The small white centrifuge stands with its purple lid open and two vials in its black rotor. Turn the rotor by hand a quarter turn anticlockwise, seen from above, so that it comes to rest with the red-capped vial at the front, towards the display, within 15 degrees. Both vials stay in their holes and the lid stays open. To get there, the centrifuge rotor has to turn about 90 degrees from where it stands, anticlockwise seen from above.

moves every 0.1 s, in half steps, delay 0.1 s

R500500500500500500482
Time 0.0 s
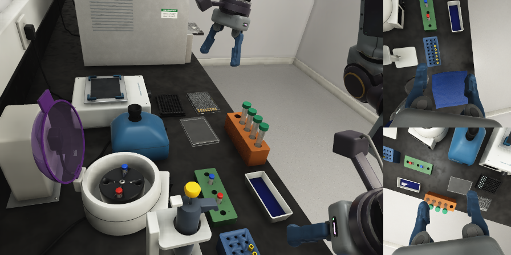C537 R520559393484597484425499566072e571494364 L549573292503591542599501490072e598506236

R494502492500500503500
R484504476499500504464
R469508456499502507500
R455512436500504513460
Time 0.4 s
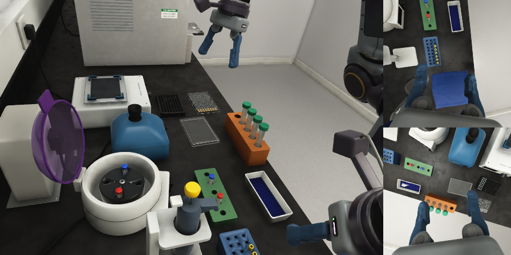C537 R519559391483597484425497566070e571494363 L549573292503591541599501490072e598506236

R442520420499504517460
R434528408499504520460
R431536402498504521460
R429544401498504521460e498516459
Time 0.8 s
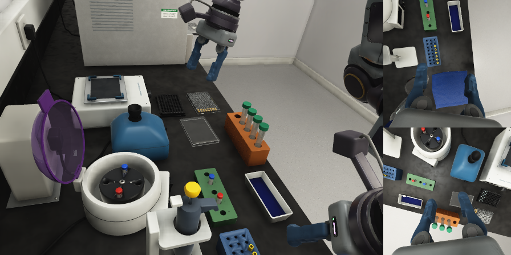C537 R509563377473595484427491568037e571497356 L549573292503591541599501490072e598506236

R431554402496504523467e501512474
R434560405498506524500e497508485
R436568409498506524500e489512488
R440576413498504524500e477516493
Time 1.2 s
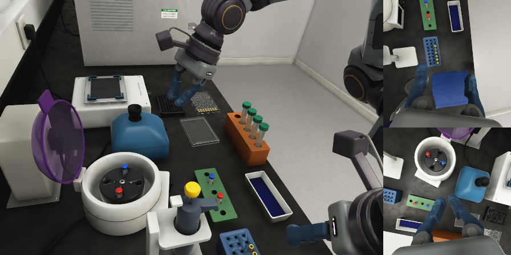C537 R496573361461591484431483570001e570499351 L549573292503591541599501490072e598506236

R447580424499504523500e469522497
R455578436500504521500e464526499
R466568450500504518500e466526503
R476556464498504514500e469522505
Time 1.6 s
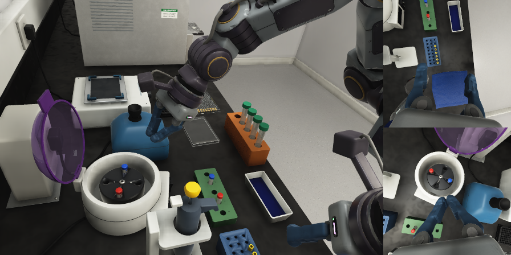C537 R487586348450585485435475572000e564503350 L549573292503591541599501490072e598506236

R484540476499502510500e475516508
R489526485e482510509
Re491504508
R497506497500500503500
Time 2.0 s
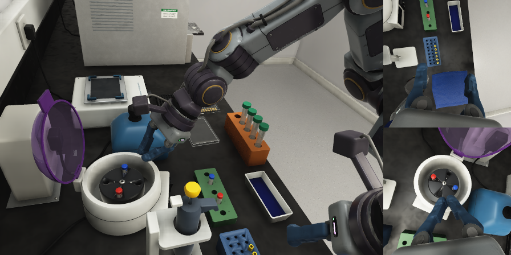C537 R484593344445582485438472573000e560506352 L549573292503591541599501490072e598505236

hold
hold
hold
R487502497e490504512
R471504494498502499500e478512523
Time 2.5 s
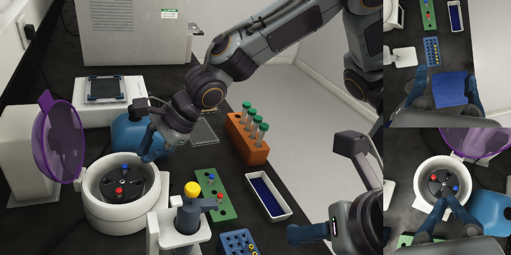C537 R484593343444582485438471573000e559507352 L549573292503591541599501490072e598506236

R449510489e462524533
R434516486e451540527
R428528483
R429538485
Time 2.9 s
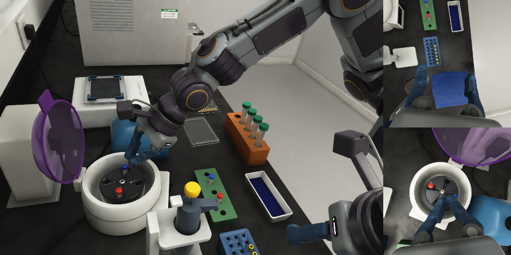C537 R477595342445582485438472573000e553510356 L549573292503591541599501490072e598506236

R442544488
R458544491
R474536494
R485530496
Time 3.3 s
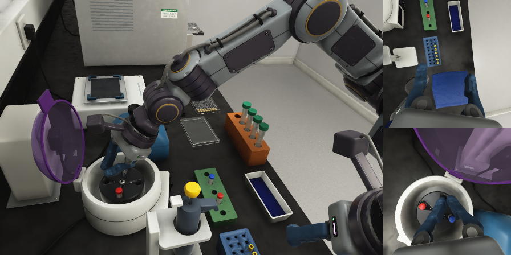C537 R466602339445582485438472573000e546521357 L549573292503591541599501490072e598506236

R491520498
R494514498
R497508495
R499506492
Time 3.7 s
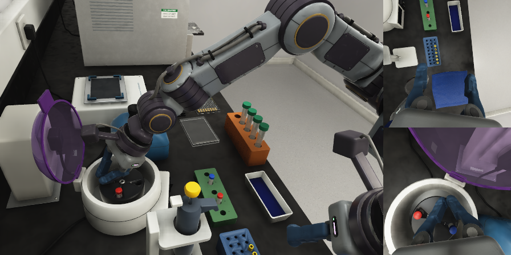C537 R464606339445582485438472573000e544525357 L549573292503591541599501490072e598506236

R502504486
R505504478
R512504471e504498495
R519504469
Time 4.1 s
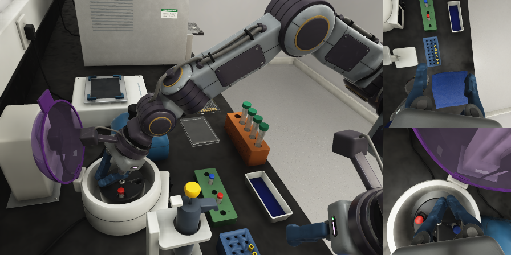C537 R464606337444582485438471573000e544526356 L549573292503591542599501490072e598506236

R526504469500500500500
R529504475
R531506482
R529506488
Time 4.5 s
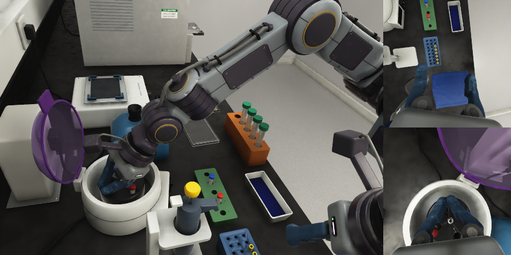C537 R467606332444582485439471573000e545524354 L549573292503591541599501490072e598506236

R524506494e505488507
R518504497e499492510
R513504498e498496509
hold
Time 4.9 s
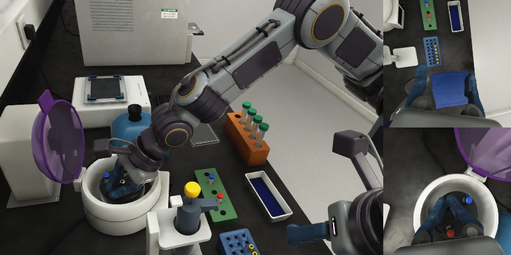C537 R471606331444581485439471574000e546521355 L549573292503591542599501490072e598506236

hold
hold
hold
R503494500
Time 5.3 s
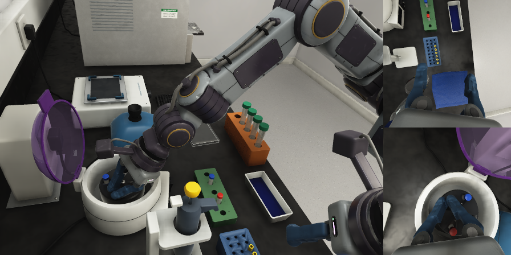C537 R472606331444582485439471573000e546521355 L549573292503591542599501490072e598506236

R503480500501498498500
R504456501
R509434505500500500536
R522414511500500500500
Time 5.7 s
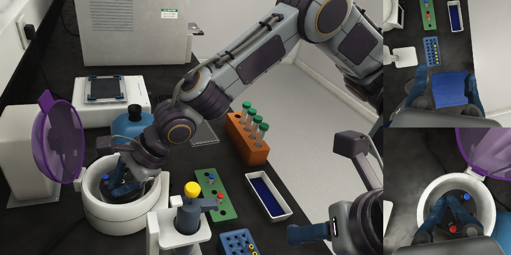C537 R472603331445582485438471573000e547519356 L549573292503591541599501490072e598506236

R537404518500500500540
R555408528500500500540
R570418538500500500540
R576434543501500498540e575430532
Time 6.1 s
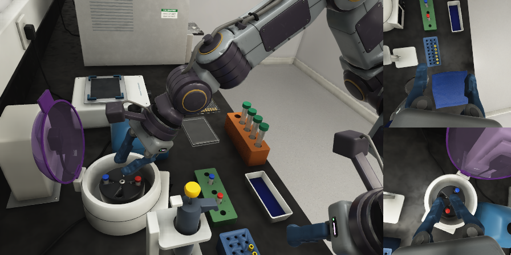C537 R478588334444582485438471573015e555507360 L549573292503591542599501490072e598506236

R576448543500500497540e574442531
R564464539500500497540
R554474532
R537484524
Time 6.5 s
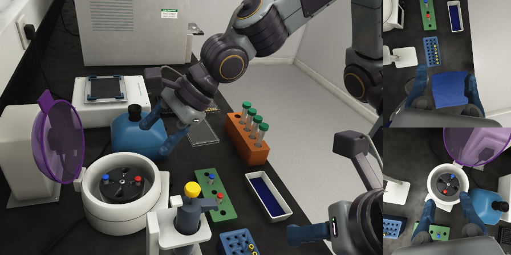C537 R491577341444582485438471573051e568496365 L549573292503591542599501490072e598506236

R524492515
R512496508
R506498502
hold
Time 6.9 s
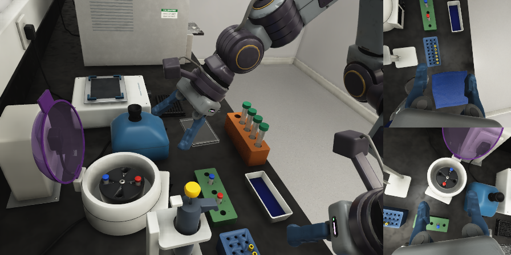C537 R496575344445582485438471573072e573493368 L549573292503591542599501490072e598506236

hold
hold
hold
hold
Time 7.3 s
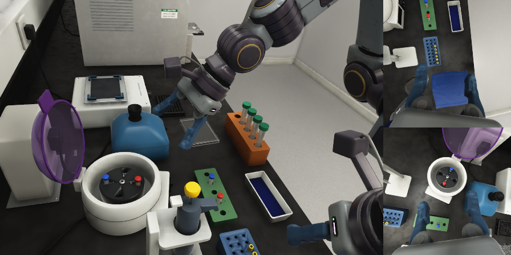C537 R496575344445582485438471573072e573493368 L549573292503591541599501490072e598506236

hold
hold
hold
hold
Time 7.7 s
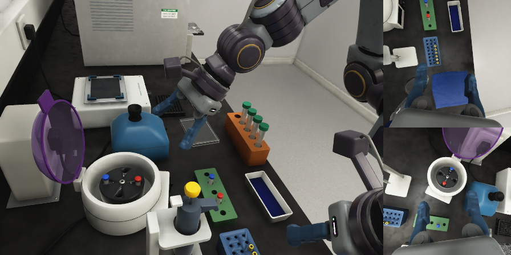C537 R496575344445582485438472573072e573493368 L549573292503591541599501490072e598506236

done
